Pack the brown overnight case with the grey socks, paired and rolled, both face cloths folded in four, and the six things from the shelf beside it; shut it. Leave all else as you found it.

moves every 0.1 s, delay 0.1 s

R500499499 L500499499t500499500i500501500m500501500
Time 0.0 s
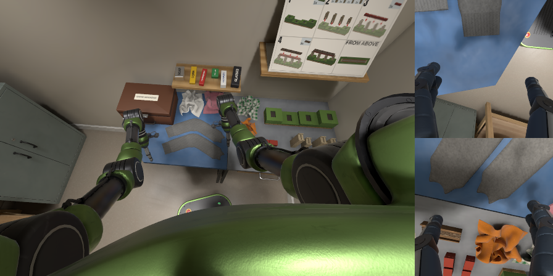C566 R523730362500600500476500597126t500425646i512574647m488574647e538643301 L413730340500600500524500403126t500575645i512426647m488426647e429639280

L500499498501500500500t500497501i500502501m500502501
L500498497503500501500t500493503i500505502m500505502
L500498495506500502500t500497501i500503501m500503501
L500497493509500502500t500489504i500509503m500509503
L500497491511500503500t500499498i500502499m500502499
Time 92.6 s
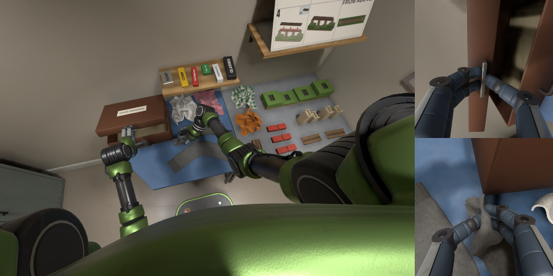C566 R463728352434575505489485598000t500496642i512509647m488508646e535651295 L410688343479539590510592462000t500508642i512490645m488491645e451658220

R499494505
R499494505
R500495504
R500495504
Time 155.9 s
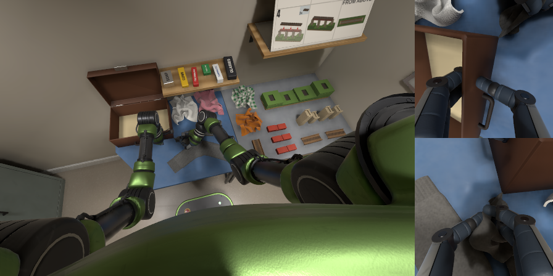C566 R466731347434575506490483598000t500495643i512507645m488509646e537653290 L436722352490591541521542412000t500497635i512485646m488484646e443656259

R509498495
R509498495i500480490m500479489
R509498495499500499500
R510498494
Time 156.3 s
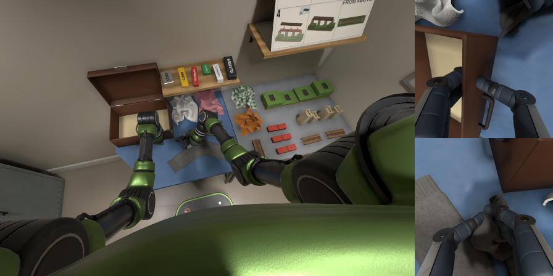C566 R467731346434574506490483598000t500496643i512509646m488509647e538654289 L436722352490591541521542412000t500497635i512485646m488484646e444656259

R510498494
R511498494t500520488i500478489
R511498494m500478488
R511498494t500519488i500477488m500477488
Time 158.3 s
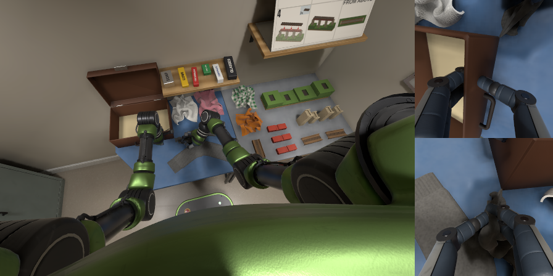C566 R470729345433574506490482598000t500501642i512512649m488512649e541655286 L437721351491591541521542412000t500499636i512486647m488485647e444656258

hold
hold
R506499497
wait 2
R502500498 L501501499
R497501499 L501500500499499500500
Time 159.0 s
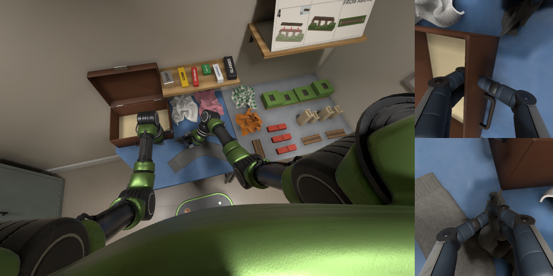C566 R469730345433574506490482598000t500501642i512512649m488512649e540655286 L437721351491591541521542412000t500499636i512486647m488486647e444656258

R492503501499500499500 L500499500498499500500
R490503502498500499500i500473486 L500498501497499500500t500490495i500520490m500521490
R491503502t500511493i500479490m500478490
R494502502t500498500i500491495m500490495 L500498500t500492497i500518492m500518492
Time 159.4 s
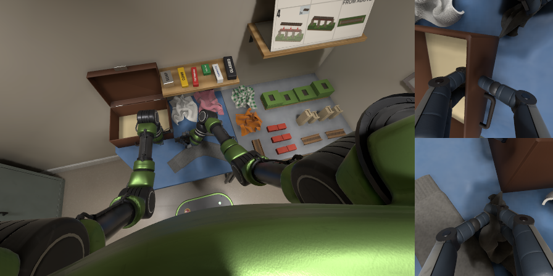C566 R466731346434575505490484598000t500501641i512510648m488512648e538654289 L436721352491592539522540411000t500500637i512487647m488486647e443655259

Rt500488504i500501498m500499498 Lt500496500i500514494m500514494
Rt500486504i500502498m500501498 Lt500498501i500511495m500512495
Rt500486505i500503499 Lt500500502i500509496m500510496
Rt500493502 Lt500502502i500507497m500508497
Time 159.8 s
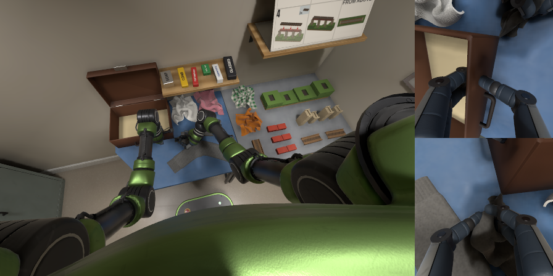C566 R465731347434575505490484598004t500490645i512510646m488511647e537653290 L436721352491592538522539411000t500501638i512487647m488486647e443655260

R500500499t500499500i500502500 Lt500503502i500505497m500506497
Rt500499499i500504500m500502499 L500500499499500500500i500503498m500504498
L500500499t500499500i500501499m500501499
Rt500497500i500506500m500504500 Lt500499499i500498500m500498500
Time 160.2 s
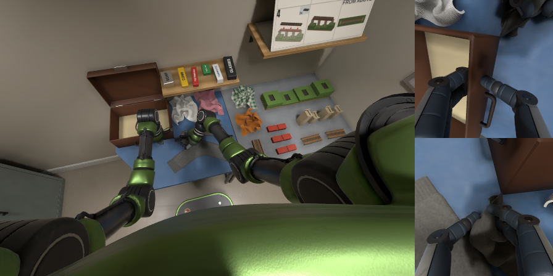C566 R465732347434575505490484598011t500486645i512513646m488513646e536653291 L436721352491592538522539411000t500504640i512487647m488486647e443655260

Ri500505500m500504500 Lt500501499i500497500m500497500
L500499499t500503500i500496500m500496500
Rm500502500
hold
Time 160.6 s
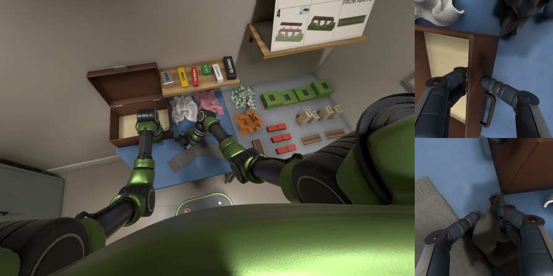C566 R465732347434575505490484598018t500483645i512518646m488518646e537653291 L436721352491592537522539410005t500505639i512483647m488483647e443655261

Ri500501501 Lt500506503
Rt500497500i500502501m500502500 Lt500511505i500497500m500498500
Lt500512505
Rt500498500 Lt500510504
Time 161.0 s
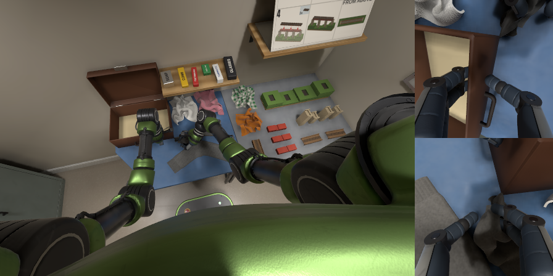C566 R465732347434575505490484598020t500482646i512519647m488519646e537653291 L436721352491592537522539410015t500513643i512481647m488481647e443655261

Lt500506502
Rt500498500i500503500m500502500 Lt500506501i500497500m500497500
Lt500505500
Rt500498500
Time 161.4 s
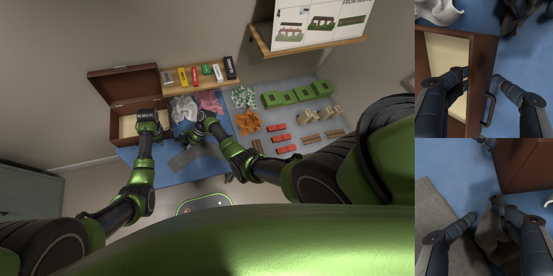C566 R465732347434575505490484598024t500480646i512521647m488521646e537653291 L436721352491592537522538410026t500521645i512478647m488479647e443655261

Lm500499499
Rt500497500i500504500m500503501 L500498499t500502500i500498500m500498499
R502497499 L500494499502500501500
R503493499t500495500i500505500m500505501 L500490498504500501500t500503500i500498500m500497500
R506487499i500505500m500505500 L500483497505500501500t500502500
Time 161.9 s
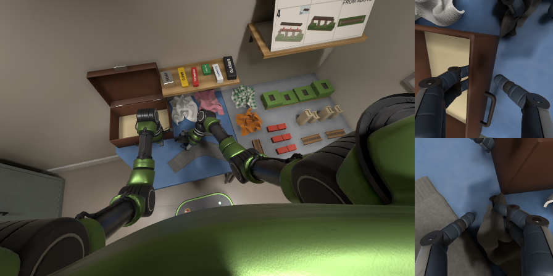C566 R465731347434575505490484598030t500477646i512524647m488524647e537653290 L436720352490592538522539411032t500525645i512476647m488476646e443655260

R508483498t500496500i500505499m500503499 L499478497506500501500t500503500i500498500m500497500
R510480498t500496500i500505499m500502499 L499476496505500501500i500498500m500498500
R511479498t500496500m500502500 L498476496505500501500t500502500i500497500m500498500
R512481499500499500500t500496500i500501500m500503500 L498481496505500501500
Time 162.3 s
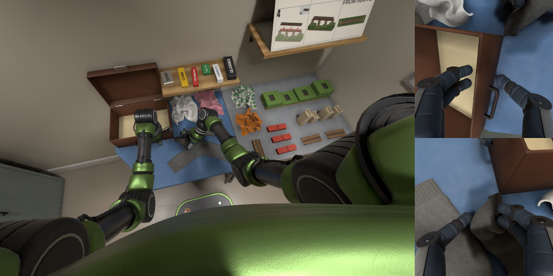C566 R467726347434575505490484598039t500472646i512530646m488528647e539654287 L436714351489589543521545413037t500528645i512474647m488473646e444656256

R512485499501499499500 L497486495505502501500
R511488499503498498500 L497491494504504501500
R511491498504496497500 L495495492504507501500
R511492498505495497500 L494497490503508501500
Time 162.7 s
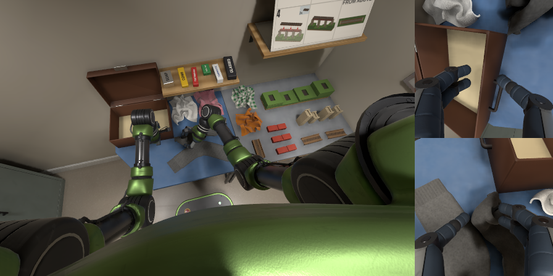C566 R471721347435576505488483598045t500469646i512531646m488530647e541655285 L435708350489587548519550415040t500529645i512472647m488472646e444657252

R512493499505495496500 L492498488503509500500
R512493499506495496500 L491498486503509500500
R513494499506495496500 L490498484503509500500
R514494499506495496500 L488498482503509500500
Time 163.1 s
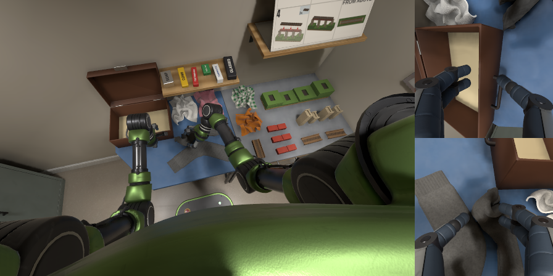C566 R475719346438578506482478596045t500468646i512531646m488530647e542656282 L432707347494585552510553416040t500529645i512472647m488472646e444658247

R514495499505495496500 L487499480503509501500
R514495499505495496500 L486499479503508501500
R514496499505495496500 L485499478503508501500
R514497499506495496500 L485499477502508500500
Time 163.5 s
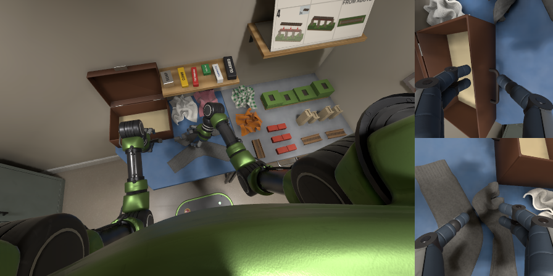C566 R480717347441580508475473593045t500468646i512531646m488530647e543656280 L428707341499583556501556417040t500529645i512472647m488472646e444659239

R514497499505495496500 L486499478502508500500
R512498499504496497500 L488499481502507500500
R510499499503497498500 L490500485
L494500490501503500500
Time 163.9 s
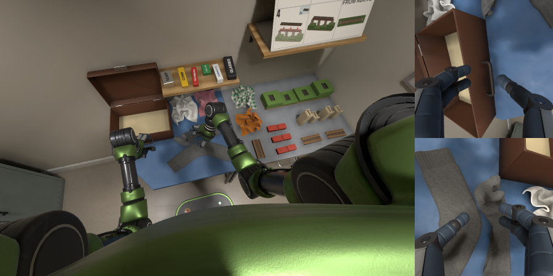C566 R485716347444582509469469590045t500468646i512531646m488530647e545657278 L423707334505582558494558419040t500529645i512472647m488472646e445659233

hold
hold
hold
hold
L503499501500503501500
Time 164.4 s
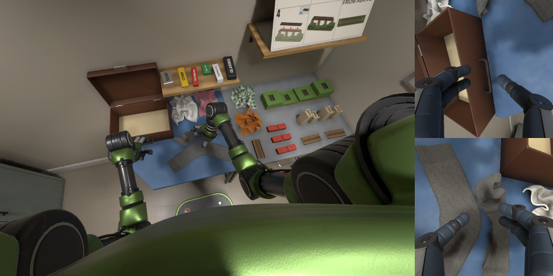C566 R486716347445583510467468589045t500468646i512531646m488530647e545657278 L422707331507581558491559419040t500529645i512472647m488472646e446659231

L506499502501506502500i500501500
L511500504502510503500
L514502505502513504500t500499500
L517503507503516505500
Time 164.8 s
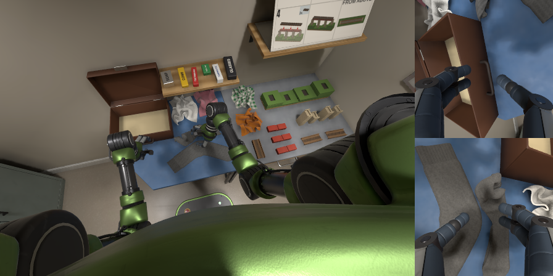C566 R486716347445583510467468589045t500468646i512531646m488530647e545657278 L423707332508581558486559421040t500529645i512472647m488472646e446659231

L518503507503518505500i500501500
L519504508503519505500m500501500
L519505508503520505500
L519506509503520505500
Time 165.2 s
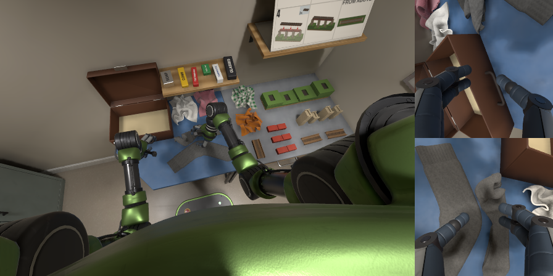C566 R486716347445583510467468589045t500468646i512531646m488530647e545657277 L429708335516580558467560427038t500528645i512473647m488472646e446659231

L519507509504519505500i500501500
L520507509504519505500t500499500m500501500
L519507508503519506500m500501500
L519508508503519506500t500496499i500504499m500503500
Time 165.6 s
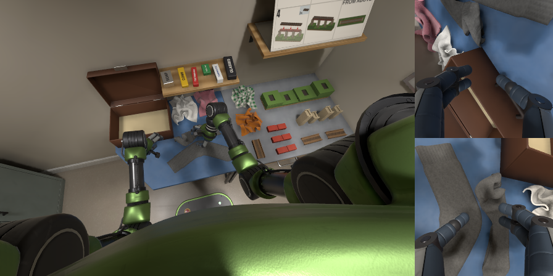C566 R486716347445583510467468589045t500468646i512531646m488530647e545657277 L436711338524579557448560440037t500528645i512474647m488473646e445659232

L519508509503519505500t500499500i500501500m500500501
L520509509502519505500m500501500
L520509510501519506500i500501500
L522510511499518507500t500499500i500501500
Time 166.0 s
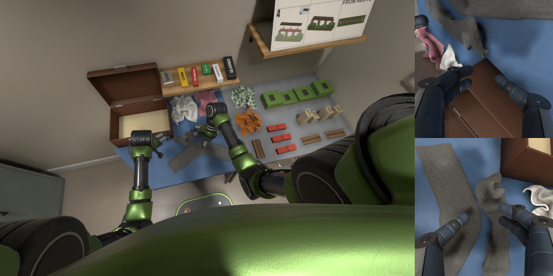C566 R486716347445583510467468589045t500468646i512531646m488530647e545657277 L443714341532579553432558455034t500526645i512475647m488474647e445659234

L522511511498518508500t500499500
L523512511498517508500t500496499i500503499m500503499
L522513511498517508500t500499500i500501500m500502500
L520515511497517508500t500497499i500503499m500503499
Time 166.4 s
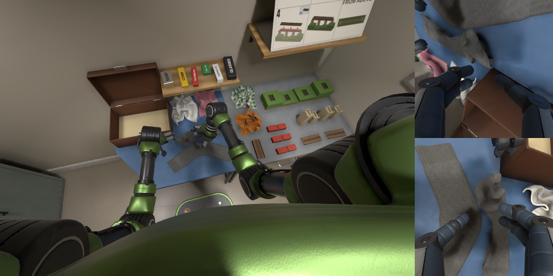C566 R486716347445583510467468589045t500468646i512531646m488530647e545657277 L450718345535583544419550471032t500525645i512477647m488476646e445659239

L516516510497517508500t500501500i500499500m500499500
L511518508498513506500m500500501
L507518506499509504500t500501501m500499501
L504516505
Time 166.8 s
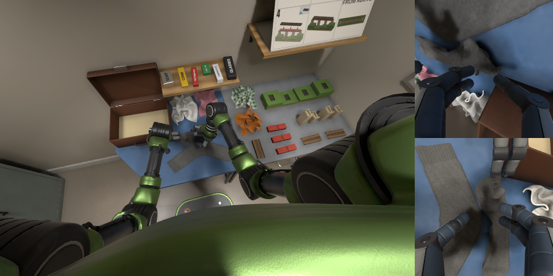C566 R486716346445583510467468589045t500468646i512531646m488530647e545657277 L456724349535587535410542486030t500524645i512477646m488477646e446658246

L502513503
L501508501
L500504500
hold
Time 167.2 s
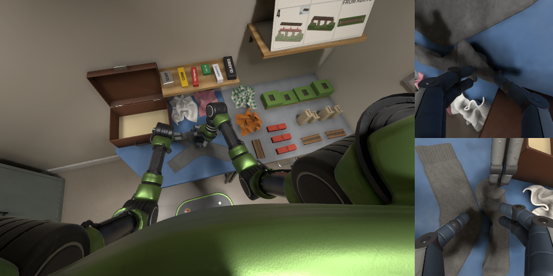C566 R486716346445583510467468589045t500468646i512531646m488530647e545657277 L457729350535588533409540489031t500524646i512477646m488476647e446658249

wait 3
L500500500
L501502501
L501503501
L501503501
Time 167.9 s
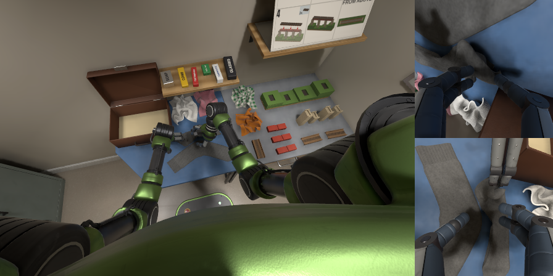C566 R486716346445583510467468589045t500468646i512531646m488530647e545657277 L457729351535588533409540489031t500524646i512477646m488476647e446658249

L501503500500500499500
L501503500
L500503500
L500503500
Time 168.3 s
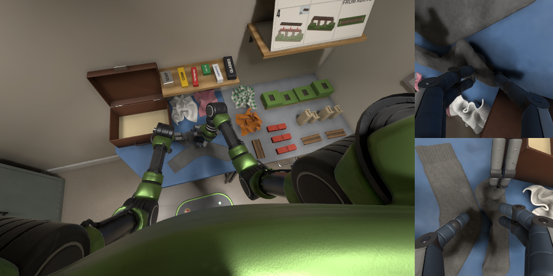C566 R486716346445583510467468589045t500468646i512531646m488530647e545657277 L457731351535588533409541489031t500524646i512477646m488476647e446658250

L500504499
L500504499
L500504499
L500503500
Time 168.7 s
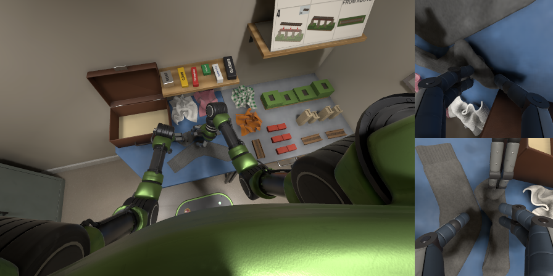C566 R486716346445583510467468589045t500468646i512531646m488530647e545657277 L457732351536587533410541489031t500524646i512477646m488476647e446657251

L500504499
R500499500 L501504499
R500500499 L500499499
Lt500503501
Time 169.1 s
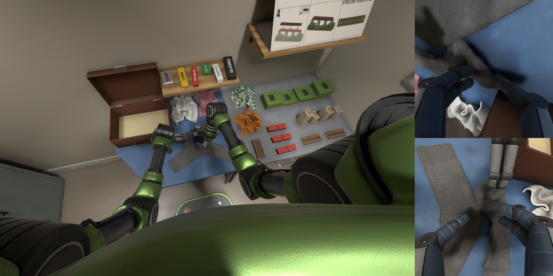C566 R486716347445583510467468589045t500468646i512531646m488530647e545657278 L457733352535587533409541489029t500522645i512477646m488476647e446657251

R500500499
Lt500503501
Lt500504501
hold
hold
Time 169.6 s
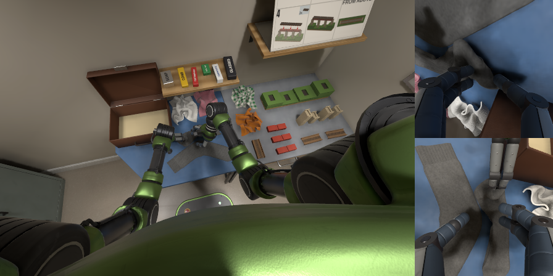C566 R486716346445583510467468589045t500468646i512531646m488530647e545657277 L457732351536587533409541489030t500524645i512477646m488476647e446657251

L500501499
hold
L500502499
Lt500504501
L498501498
L497501497
L495502496
L495502496
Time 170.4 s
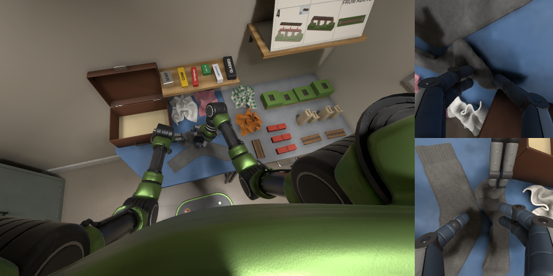C566 R486716347445583510467468589045t500468646i512531646m488530647e545657278 L456733351535587533409541489030t500524645i512477646m488476647e446657251

L494502495
L494502495t500505501
L494502495
L494502495t500506501
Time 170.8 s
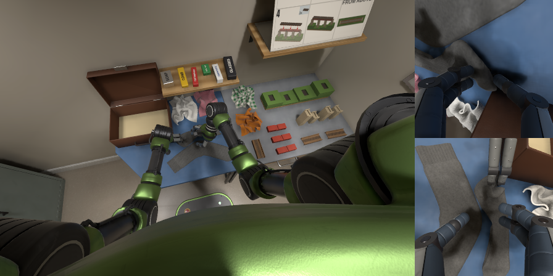C566 R486716346445583510467468589045t500468646i512531646m488530647e545657278 L455733350536587533409541489030t500523645i512477646m488476647e446658250

L495502495
L495502495
L494502495
L494502495t500507502
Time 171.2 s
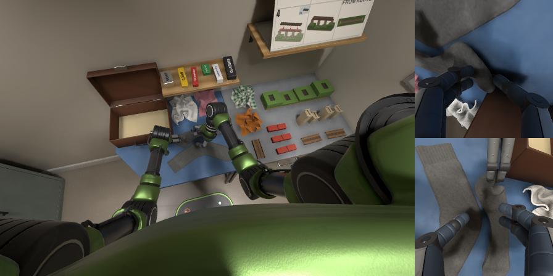C566 R486716346445583510467468589045t500468646i512531646m488530647e545657278 L453733349536587533409541489030t500523645i512477646m488476647e445658249

L494502496
L494502496
L494502495
L494502495t500508502
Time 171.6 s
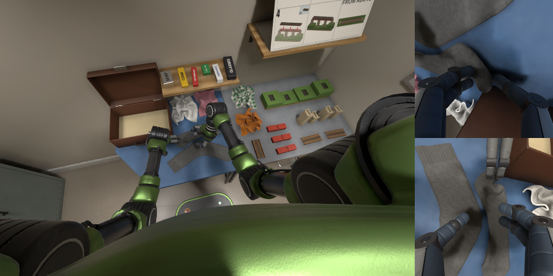C566 R486716347445583510467468589045t500468646i512531646m488530647e545657278 L451733349536587533409541489030t500523645i512477646m488476647e445658248

L494502495
L494502495
L494502495
L495503495
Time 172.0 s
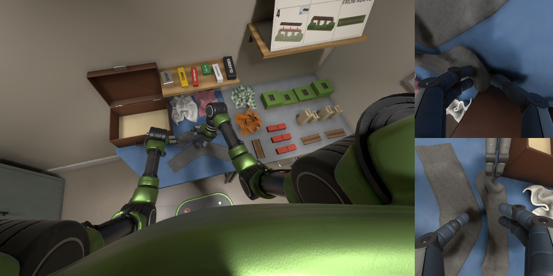C566 R486716347445583510467468589045t500468646i512531646m488530647e545657278 L449732348536587533409541489030t500524646i512477646m488476647e445658247

L496503496
Lt500508501
hold
hold
hold
